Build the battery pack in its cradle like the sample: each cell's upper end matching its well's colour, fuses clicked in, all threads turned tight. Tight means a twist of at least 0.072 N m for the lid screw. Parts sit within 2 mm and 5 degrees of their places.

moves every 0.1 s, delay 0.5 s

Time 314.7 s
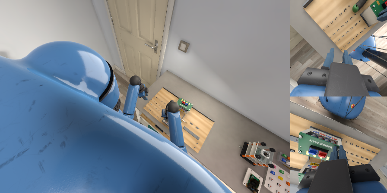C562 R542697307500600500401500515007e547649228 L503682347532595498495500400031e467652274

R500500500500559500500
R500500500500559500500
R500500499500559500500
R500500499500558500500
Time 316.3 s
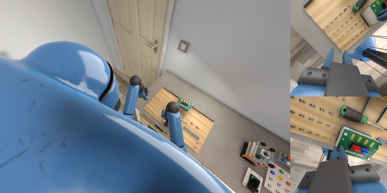C562 R542697307500600500596500471008e547649228 L503682347532595498495500400031e467652274

R500500500500556500500
R500500499500534500500
hold
R500500499500502500500
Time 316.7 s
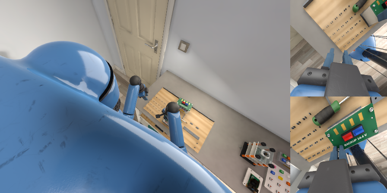C562 R542697307500600500538500407008e547649227 L503682347532595498495500400031e467652274

hold
R500500499500501500510
R500500499500501500508
hold
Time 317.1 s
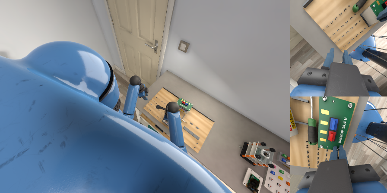C562 R542697307500600500466500406008e547649227 L503682347532595498495500400031e467652274

hold
hold
hold
hold
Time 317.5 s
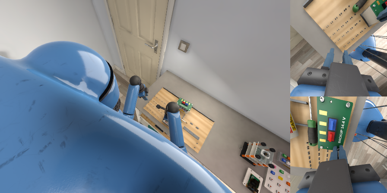C562 R542697307500600500464500407007e547649227 L503682347532595498495500400031e467652274

hold
R501491500500499500500
R502483498501497501500
R507478494501493501500
R513477489502486501530
R523482482503477502500
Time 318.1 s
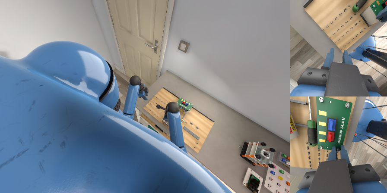C562 R542697306500600500463500407015e547649227 L503682347532595498495500400031e467652274

R531489475504469502500
R536494470505463502500
R539497468506461501500
R540498468507462500500
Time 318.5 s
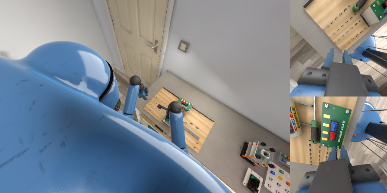C562 R545690305499600502471501404015e548650226 L503682347532595498495500400031e467652274

R540498467507463499500
R540498467507464498500
R541498468508465496500
R541498468509466495500
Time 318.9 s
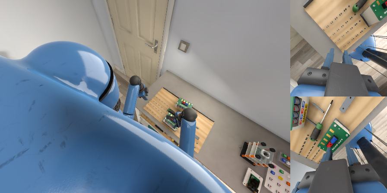C562 R558685293493600507520508402045e550651216 L503682347532595498495500400031e467652274

R541498468509467494500
R542498468510468492500
R542498468510469490500
R540498470509470489500
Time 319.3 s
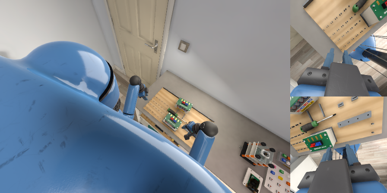C562 R576684279489598514568518429045e547652205 L503682347533595498495500400031e467652274

R537499472508472488500
R531499477506478489500
R523499484504484492500
R513500492502491495500
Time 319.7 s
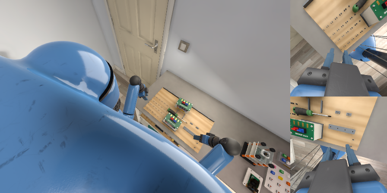C562 R594683264489596524595517474045e543651202 L503682347532595498495500400031e467652274

R505500498500497498500
R500500500
hold
hold
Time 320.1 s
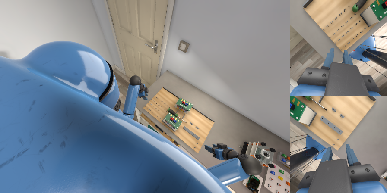C562 R609682253493595532599503512045e542651205 L503682347532595498495500400031e467652274

hold
hold
hold
hold
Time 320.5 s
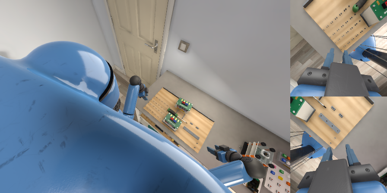C562 R611682252494595532598500518045e544651205 L503682347532595498495500400031e467652274

hold
hold
hold
hold
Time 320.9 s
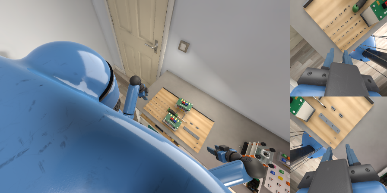C562 R611682252494595532598500518045e543651205 L503682347532595498495500400031e467652274

hold
hold
hold
hold
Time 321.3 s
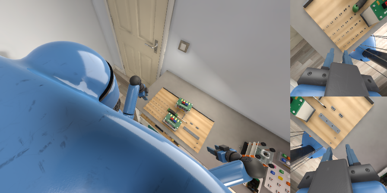C562 R611682252494595532598500518045e544651205 L503682347532595498495500400031e467652274

done
